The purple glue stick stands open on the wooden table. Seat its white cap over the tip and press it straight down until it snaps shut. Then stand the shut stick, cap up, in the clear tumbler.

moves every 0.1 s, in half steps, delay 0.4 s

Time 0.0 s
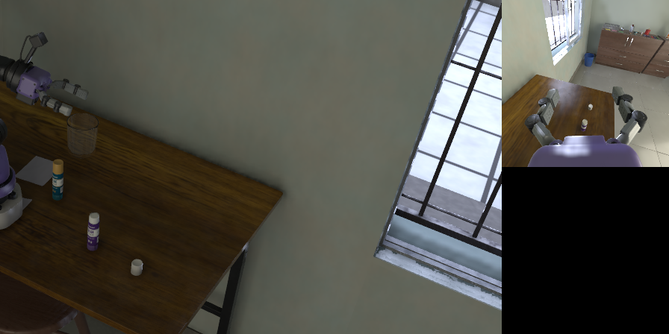C535 R446698564595522480483484403082

hold
R504502499499500503500
R510504499498500507496
R520512498497498516500
R532520494494498527496
R541526491494496533500
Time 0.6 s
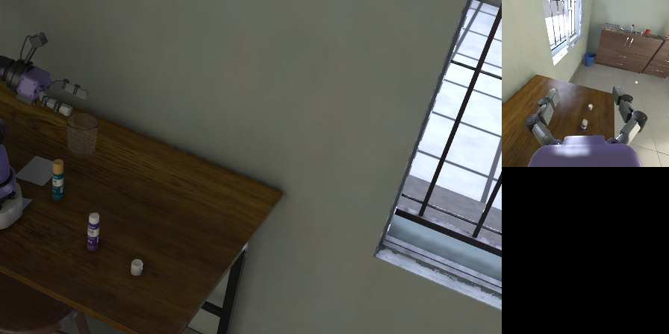C535 R446698564595522480483484403082

R544532486494496533496
R545538482496494535500
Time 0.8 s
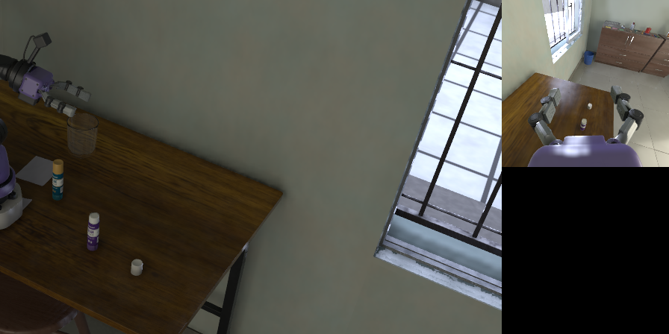C535 R448698563594526480484483403078

R545544478501494535496
R544550474502494535500
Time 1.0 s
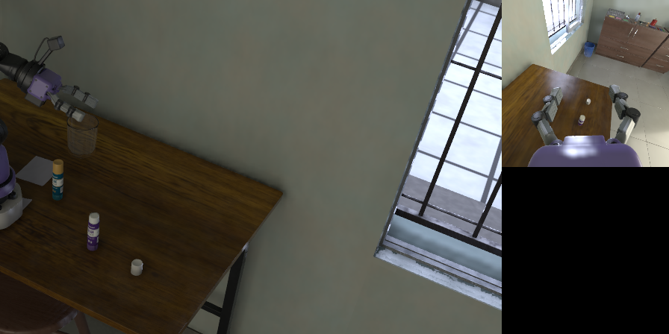C535 R452701562591536480487478403074

R543558470504492534496
R539566465506490534500
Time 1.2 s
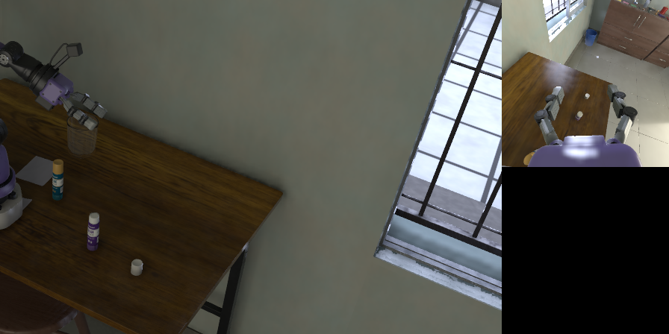C535 R457705561586548481493475404070

R538574459510490532497
R533582458511490530500
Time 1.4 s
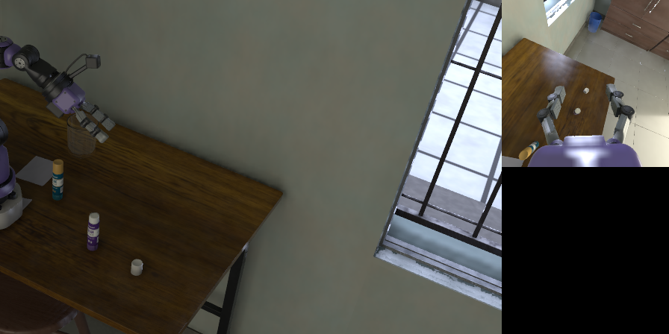C535 R462710558578560483498475403066

R529590458512490526500
R524596461513492521500
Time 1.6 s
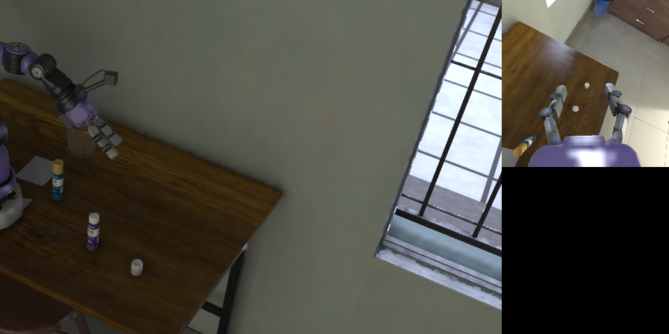C535 R467717554570570487505477403062

R518598465514494517496
R512600471512496513500
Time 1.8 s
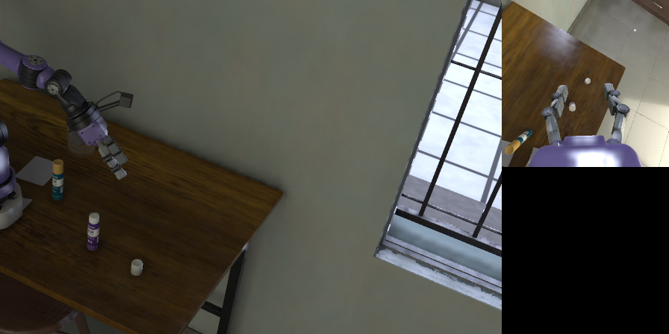C535 R471725550561579493511482402059

R507602477509496510500
R505590484506496506500
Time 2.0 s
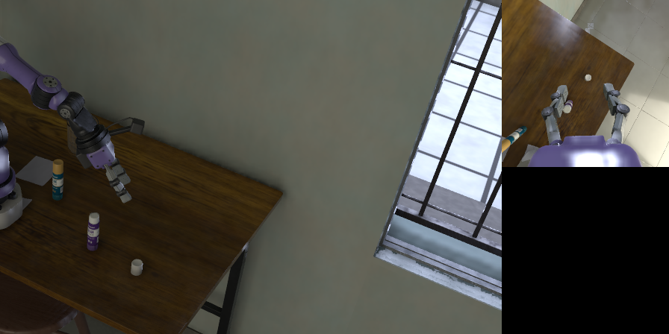C535 R474736545553585499516489402059

R501574489501498504500
R498552494499500503500
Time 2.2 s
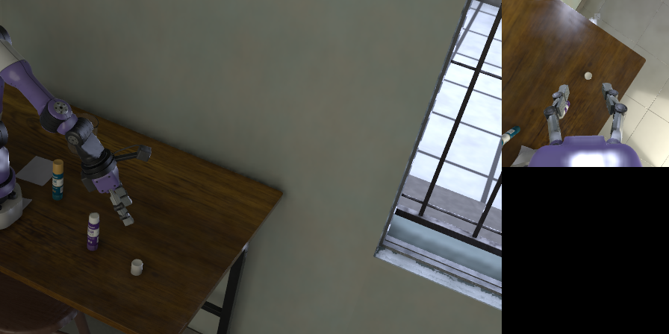C535 R476747542548588505519495402055

R499530496
R499514498
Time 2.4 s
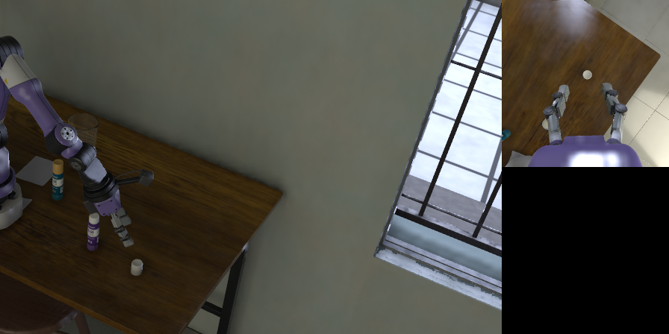C535 R477758540544589509521500402055

R500506500
R500502500
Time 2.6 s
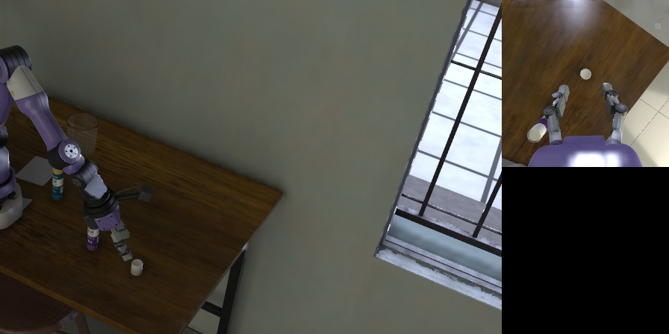C535 R477766539543590510522500402055

hold
hold
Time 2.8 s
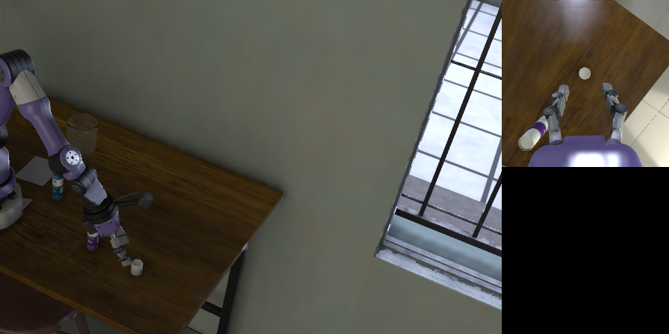C535 R477768538543590510522500402055

R504508501500500500497
R511516503500500500491
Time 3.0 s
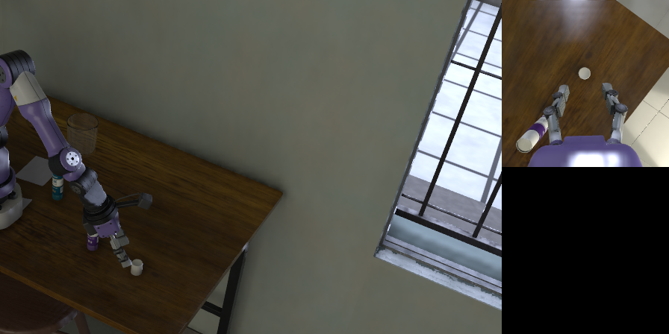C535 R477769538543590509522500402055

R518528505
R525536505500500500490
R523532506
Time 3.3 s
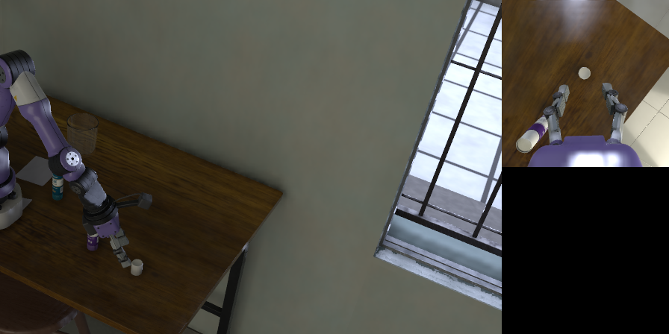C535 R477769538543590509521500402055

R516524505
R511518503
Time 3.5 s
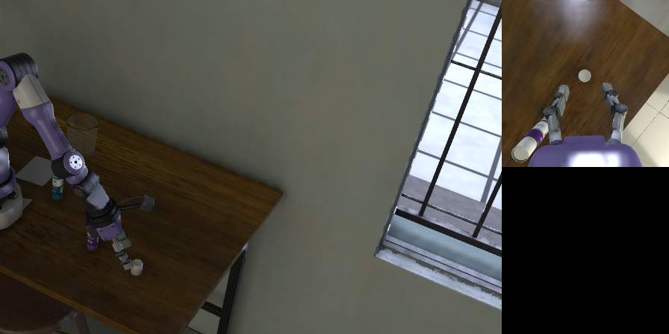C535 R479771539543590509522500402055

R509512501
R504506501
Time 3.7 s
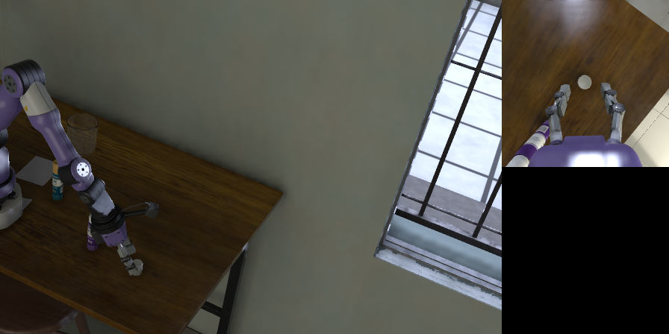C535 R482776539542590510522500402045

hold
hold
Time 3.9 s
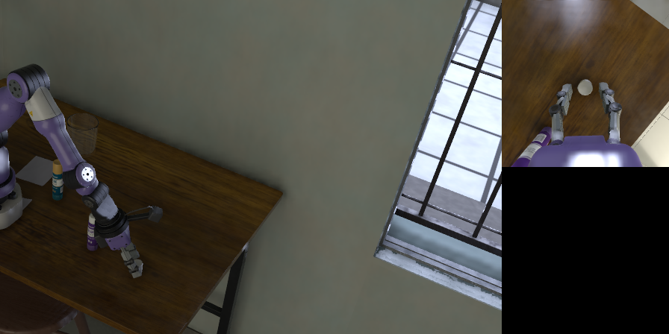C535 R483778540542590510522500402045

R500500500500500500460
R500500500500500500460
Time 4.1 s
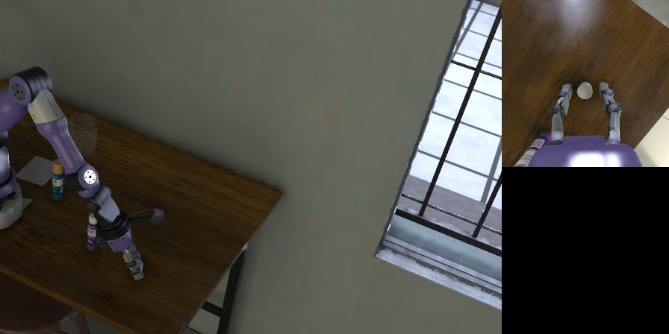C535 R484779540543590510522500402045

R500500500500500500460
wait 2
R498500501500500500460
hold
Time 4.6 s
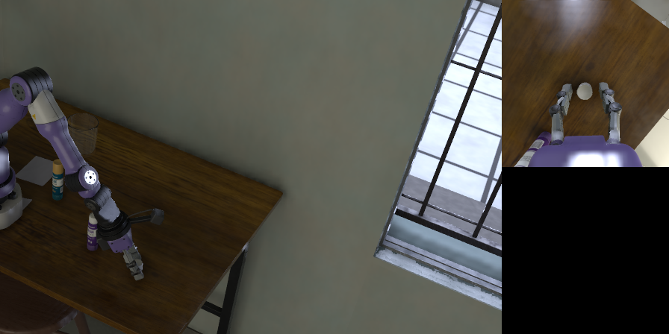C535 R484779540543590509522500402045

R500500500
hold
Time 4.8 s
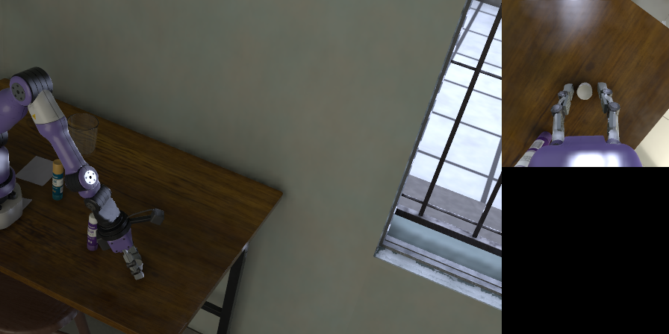C535 R484779540543590509522500402033

hold
hold
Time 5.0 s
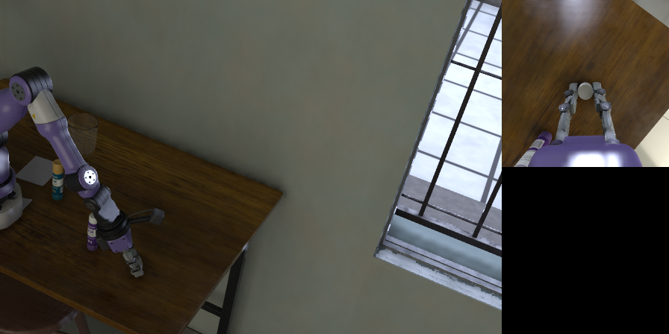C535 R484779540543590509522500402023

hold
R498484501
R495466506
R484444515
R471426528
